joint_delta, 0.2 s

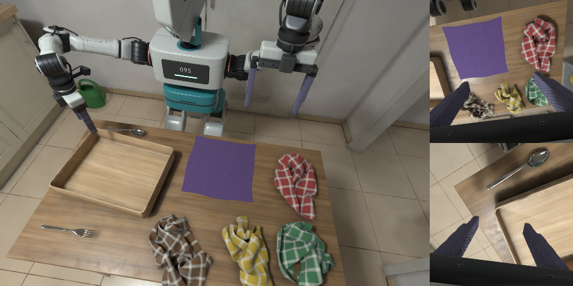R joints 126 60 -106 99 -70 102 -105, 431 -331 131, 0 0 -100, 58 81 0, 89. L joints 155 38 -121 64 -55 116 -158, 433 331 368, 15 0 -99, 0 100 0, 128. Torso joints 195. Base. Camera 921 218 800, -59 -5 -80, -16 99 6

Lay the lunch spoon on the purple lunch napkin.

R528502472542518482613494 L500499500498500501499500
